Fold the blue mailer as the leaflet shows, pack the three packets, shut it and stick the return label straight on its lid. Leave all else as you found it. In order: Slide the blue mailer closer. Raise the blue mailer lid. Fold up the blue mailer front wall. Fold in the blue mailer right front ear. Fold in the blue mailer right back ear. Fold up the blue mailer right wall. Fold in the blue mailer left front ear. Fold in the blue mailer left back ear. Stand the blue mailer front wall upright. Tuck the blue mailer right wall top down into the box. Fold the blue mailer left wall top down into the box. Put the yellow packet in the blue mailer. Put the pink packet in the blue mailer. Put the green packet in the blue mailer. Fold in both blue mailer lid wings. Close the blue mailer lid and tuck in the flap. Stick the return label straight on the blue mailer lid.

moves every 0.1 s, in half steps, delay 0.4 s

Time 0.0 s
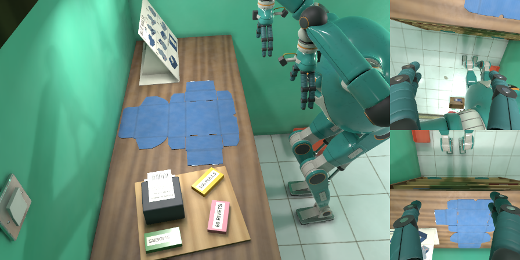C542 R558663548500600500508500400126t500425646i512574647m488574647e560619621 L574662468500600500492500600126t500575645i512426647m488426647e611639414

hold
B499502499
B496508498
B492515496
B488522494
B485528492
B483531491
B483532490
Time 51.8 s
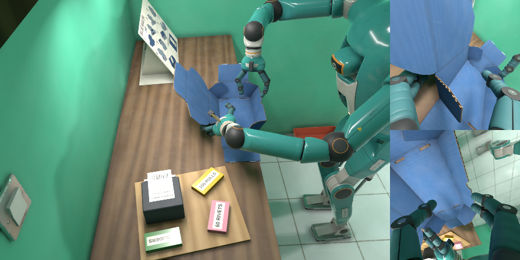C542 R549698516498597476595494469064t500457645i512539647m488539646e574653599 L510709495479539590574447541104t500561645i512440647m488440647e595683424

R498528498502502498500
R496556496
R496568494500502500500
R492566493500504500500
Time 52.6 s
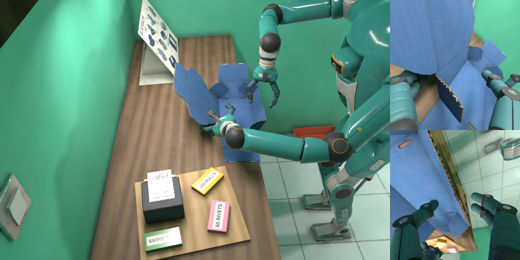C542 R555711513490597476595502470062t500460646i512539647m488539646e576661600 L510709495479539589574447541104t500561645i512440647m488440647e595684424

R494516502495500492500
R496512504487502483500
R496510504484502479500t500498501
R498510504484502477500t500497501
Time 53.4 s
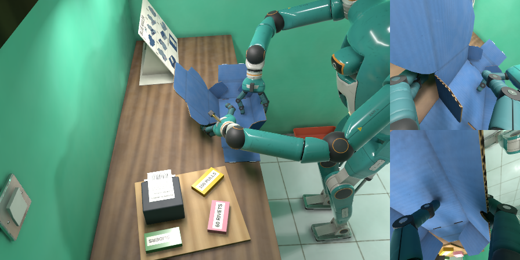C542 R546720513498595468594492468059t500463644i512539647m488539646e578667600 L510709495479539589574447541104t500561645i512440647m488440647e595684424

R498512504482502474500t500493502
R500514504484502475500t500492502m500500501
R502516502t500490502
Rm500498500
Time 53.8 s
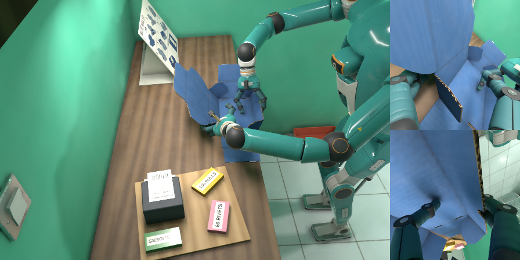C542 R545719513509590457591475468059t500463645i512539647m488539646e579669602 L510709495479539589574447541104t500561645i512440647m488440647e595684424

R506518498499500492500t500489502
Rt500488502m500497500
Rt500488502m500497500
Rt500487501 L499502510502500502500
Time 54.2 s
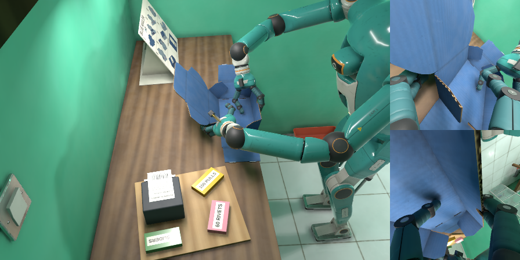C542 R544718514517584449588463469059t500464645i512539647m488541647e581672603 L510709495479539589574447541104t500561645i512440647m488440647e595684424

Rt500487501m500497499 L507506517504502506500
R504520498501504492500t500486501 L531506511505516510500
R504520496501510492500t500486501 L554504496505528516500
R502520496498514494500t500486501 L557506490504524522500
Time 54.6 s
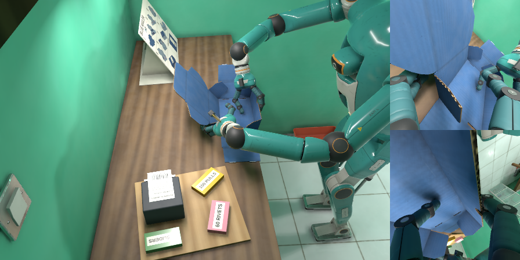C542 R545717514517584449588463469059t500463645i512539647m488540647e581672603 L510709495479539590575447541104t500561645i512440647m488440647e595684424

R502520496498516494500t500486501 L547508494506514525500
R502520496500516494500t500485501 L533510495506510525500e531522482
R500520496500514494500 L523512494506508525500
Rt500485501 L517510493506506521500m500504501
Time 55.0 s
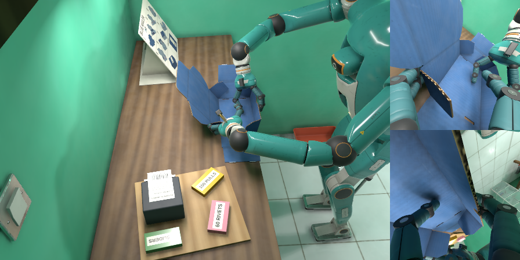C542 R545717513515584448586463465060t500462645i512539647m488539646e581672603 L518709496487534593584454529104t500561645i512439647m488440647e598687424

L514510495507504515500m500506501
L508508497503502508500m500507501
Lm500508501
Rm500497500 Lm500509501
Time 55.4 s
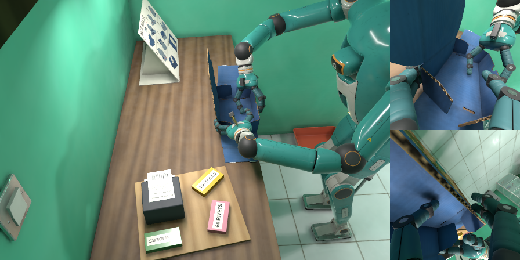C542 R545717512510584446582463456061t500461645i512539647m488539646e582672605 L525711495487527595593470521106t500561645i512440647m488436646e604692420

Lm500509501
R500522500498502494500 Lm500509501
R500522498498506494500 Lm500509501
R500522498500510494500t500485500 Lm500510501
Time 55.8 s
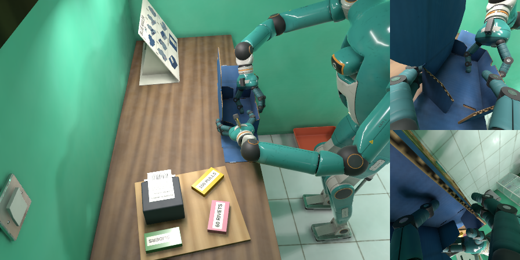C542 R545717512510584446582463456061t500461645i512539647m488539646e582673605 L527712495487524596595476519106t500561645i512440647m488436646e607695420

R500522496500512494500 L502506498504502504500
R500522498500510494500t500486500e502504500 L504508498505504512500m500511502
L504512498503504516500
L504514498499504518500m500512502
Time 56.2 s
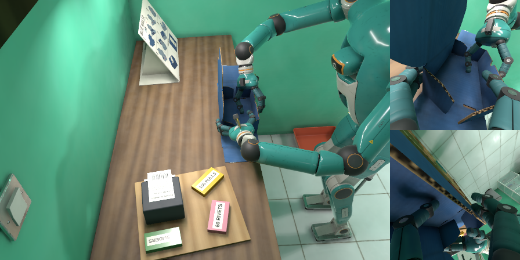C542 R545717512508584446581463454061t500461645i512539647m488539646e582673605 L527712495487524596595476519106t500561645i512440647m488437646e607695420

R500520500498502494500 L502514498497502514500m500512502
Rt500487501 Lm500512502
hold
hold
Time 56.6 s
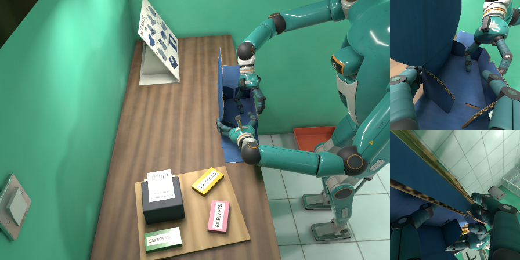C542 R544717512505584446578463450061t500461645i512539647m488539646e582672606 L527712494488520597598485516105t500561645i512440647m488438646e607696421

R508484505t500487502
R513448511498502494500t500497502i500496500m500499500
R512418523486514495500t500507500i500495500m500501500
R513414541476526496500i500495500 Lm500510501
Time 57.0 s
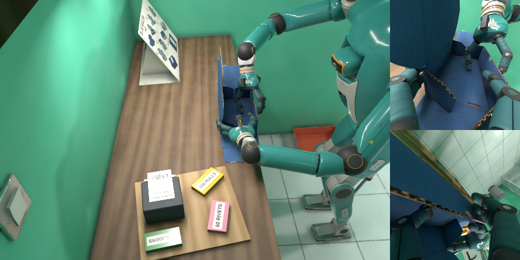C542 R544717512505584446578463450061t500461645i512539647m488538646e582672606 L527712494488521597598488515105t500561645i512440647m488440647e607696421

R507422565460544495500t500510499i500495500 Lt500499501m500509501
R502430582446560494500t500504499i500496500m500495500
R498438602442568493500t500515497i500487498m500484498e626514630 Lm500507501
R493444616442566493500t500505500i500498500m500495500e639502617 L504516500m500506501
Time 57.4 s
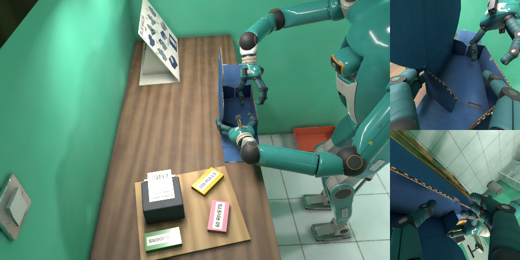C542 R547705515503580441573457446061t500458646i512535647m488537646e583669611 L527712494488521597598488515104t500562645i512440647m488441647e607696421

R490452626447556490500t500502500i500499500
R484460631453544484500t500497501i500504501m500502501 Lm500505500
R475474634464524473500e588528529 Lt500498500m500504500
R471486634471506466500e548546502
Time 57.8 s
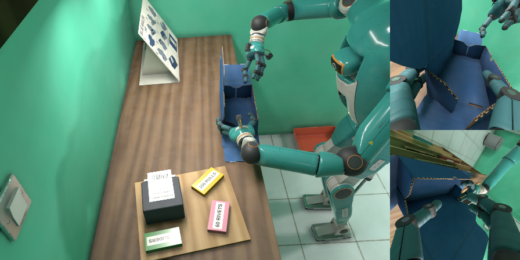C542 R546690535474554420544433441042t500469644i512527646m488530646e603671637 L527712494488521597598488515103t500562646i512440647m488443647e607696421

R468508622471498464500e517540489 Lm500504500
R466532600473496466500e491534481 Lm500503501
R468560554476496470500e476540472
R474580502482496476500e471546466
